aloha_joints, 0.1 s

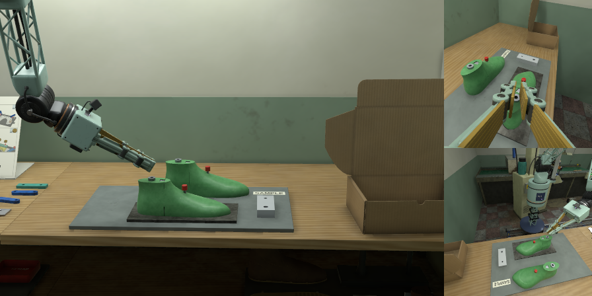R joints -3 50 110 92 -54 156, 838 -230 169, 23 -80 -55, -97 -26 -2, 10. Torso joints 219. Base. Camera -767 -541 662, 96 6 -27, 6 -100 -1
[-0.056, 0.871, 1.912, 1.602, -0.949, 2.726, 0.06, 0.219, 0.000, 0.000, 0.000]

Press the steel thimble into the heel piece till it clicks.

[-0.101, 0.804, 1.927, 1.684, -0.970, 2.664, 0.25, 0.220, 0.000, 0.000, 0.000]
